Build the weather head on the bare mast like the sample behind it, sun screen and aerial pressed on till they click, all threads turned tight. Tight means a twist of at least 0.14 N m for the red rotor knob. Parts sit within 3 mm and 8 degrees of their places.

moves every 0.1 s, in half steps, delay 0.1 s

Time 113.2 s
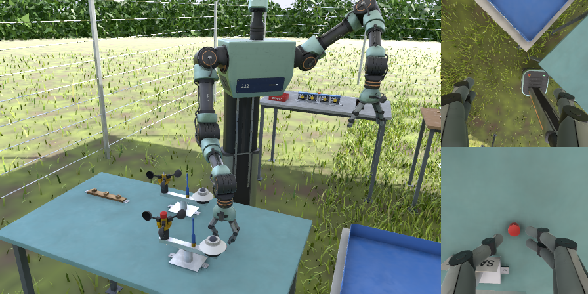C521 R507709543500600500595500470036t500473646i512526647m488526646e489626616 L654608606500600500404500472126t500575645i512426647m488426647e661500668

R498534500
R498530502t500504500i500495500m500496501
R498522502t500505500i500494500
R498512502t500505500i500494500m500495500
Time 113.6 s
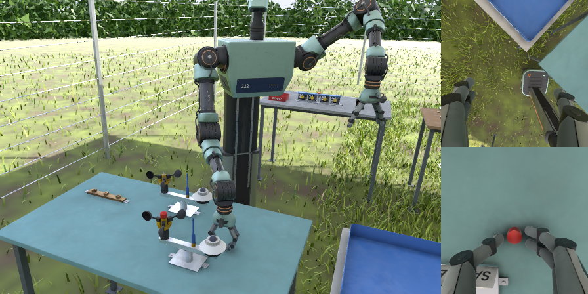C521 R507716542500600500595500470031t500476646i512523647m488524647e490625613 L654608606500600500404500472126t500575645i512426647m488426647e661500668

Rt500505500i500494500m500494500
Rt500505500i500494500m500494500
Rt500505500i500494500m500494500
Rt500505500i500494500m500494500
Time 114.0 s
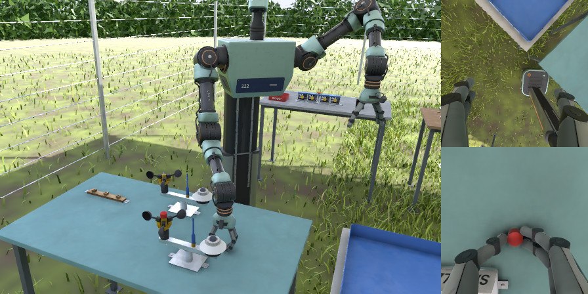C521 R507716542500600500595500470019t500481646i512517647m488517647e490625613 L654608606500600500404500472126t500575645i512426647m488426647e661500668

Rt500500499i500499499m500494500
Rt500504498i500495498m500497499
Rt500511496i500491496m500493497
Rt500515495i500489496m500492496
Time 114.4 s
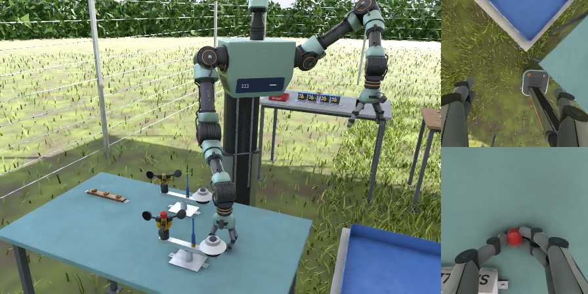C521 R507717542500600500595500470017t500481645i512515647m488515647e490625613 L654608606500600500404500472126t500575645i512426647m488426647e661500668

hold
R498492500m500491496
R498482500
R498468502
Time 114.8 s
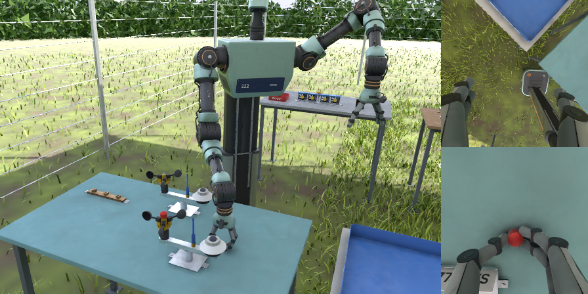C521 R507715542500600500595500470015t500483645i512515647m488515646e490625614 L654608606500600500404500472126t500575645i512426647m488426647e661500668

R500454502
R500438502
R498432502
R498444502i500489496
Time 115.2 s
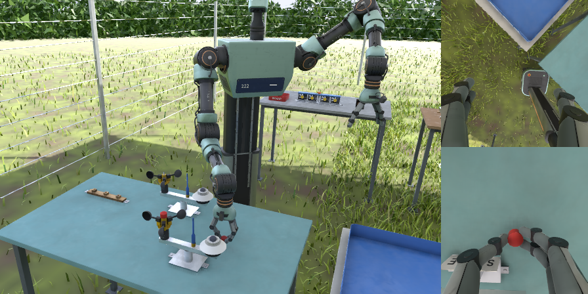C521 R507702543500600500595500470015t500483645i512515647m488515646e488627618 L654608606500600500404500472126t500575645i512426647m488426647e661500668

R496464501t500514494i500487495m500489496
R496482501t500513495i500489496m500490497
R498492500t500512496m500491497
hold
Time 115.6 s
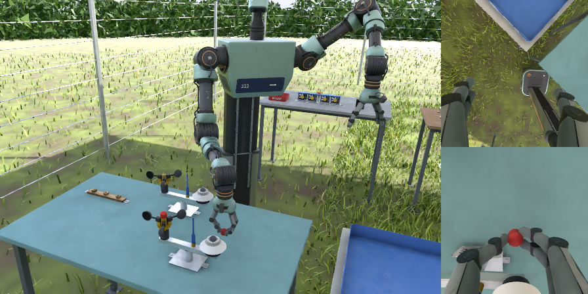C521 R507699543500600500595500470015t500483645i512515647m488515647e487627619 L654608606500600500404500472126t500575645i512426647m488426647e661500668

hold
B500500499
B498499491
B494498475
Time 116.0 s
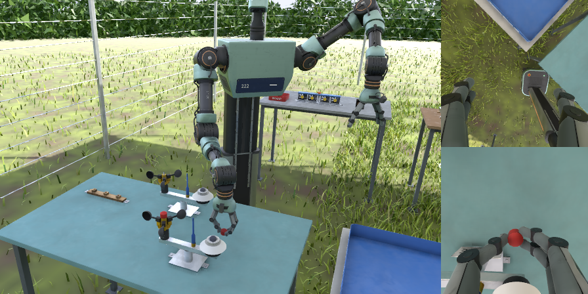C521 R505699543500600500595500468015t500483645i512515647m488515647e487627619 L653608604500600500404500474126t500575645i512426647m488426647e661500667

B489498458
R492498503500500498500 B485497445
B483496434
B483496432
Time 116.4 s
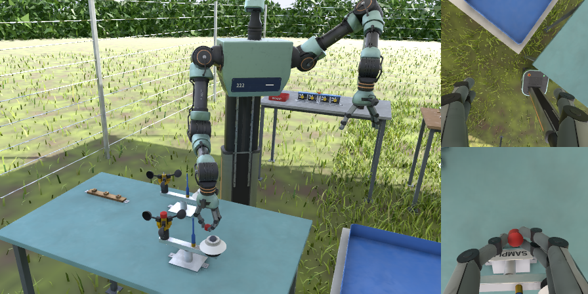C521 R483699554500600500589500455015t500483645i512515647m488515647e475627633 L638608593500600500401500487126t500575645i512426647m488426647e655500654

B483496434
R502500499 B485497442
B489497454
B493499472
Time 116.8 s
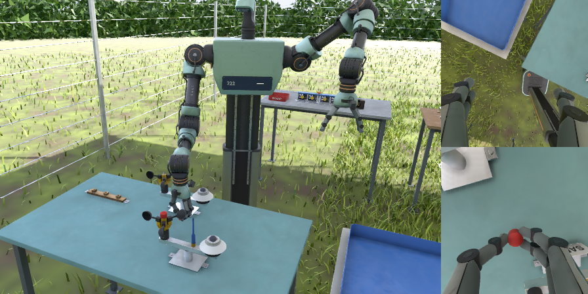C521 R458699572501600500580499440015t500483645i512515647m488515647e466627649 L618608583500600500400500505126t500575645i512426647m488426647e646500640

hold
hold
hold
hold
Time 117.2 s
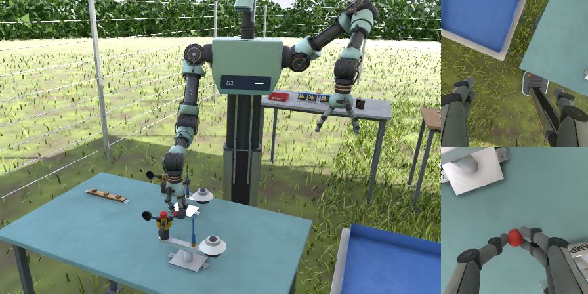C521 R458699573500600500579500439015t500483645i512515647m488515647e465627651 L618608582500600500400500506126t500575645i512426647m488426647e645500639

hold
hold
R495494507500496500500
R490488512500488500500
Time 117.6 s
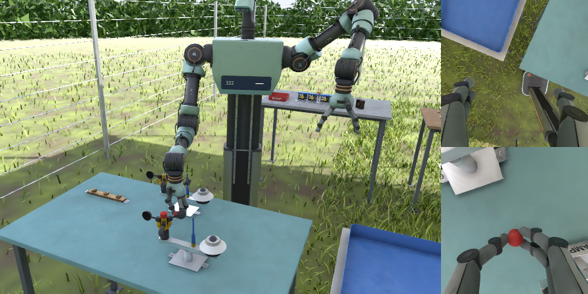C521 R457698573500600500581500441015t500483645i512515647m488515647e465627652 L617608583500600500400500506126t500575645i512426647m488426647e645500639

R484476522500474500500
R476464537500456500500
R467448559500432500500
R461436578500414500500t500513494m500490496
